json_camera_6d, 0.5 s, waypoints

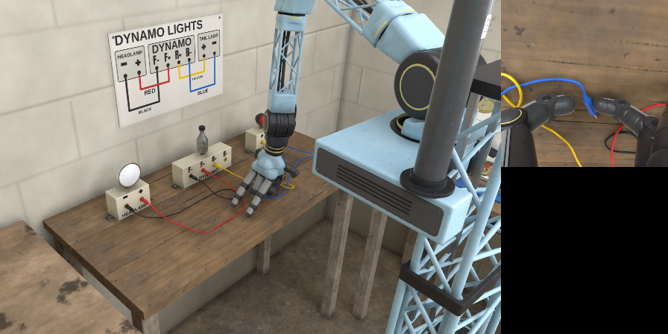R 51 96 1517, -12 83 55, -65 35 -67, 23, tips 0 -24 158, 30 123 158, 0 22 160, -30 124 157. Base. Camera 1692, 3 -87 -50
{"arm": {"position": [0.051, 0.096, 1.517], "rotation": [0.749, 0.442, -0.494, -0.651, 0.351, -0.673], "gripper": 0.023, "thumb": [0.000, -0.024, 0.158], "index": [0.030, 0.123, 0.158], "middle": [0.000, 0.022, 0.160], "ring": [-0.030, 0.124, 0.157]}, "base": [0.000, 0.000, 0.000]}

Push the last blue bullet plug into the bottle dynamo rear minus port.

{"arm": {"position": [0.049, 0.097, 1.517], "rotation": [0.940, 0.279, -0.198, -0.311, 0.456, -0.834], "gripper": 0.024, "thumb": [0.000, -0.025, 0.158], "index": [0.030, 0.125, 0.157], "middle": [0.000, 0.021, 0.160], "ring": [-0.030, 0.124, 0.157]}, "base": [0.000, 0.000, 0.000]}
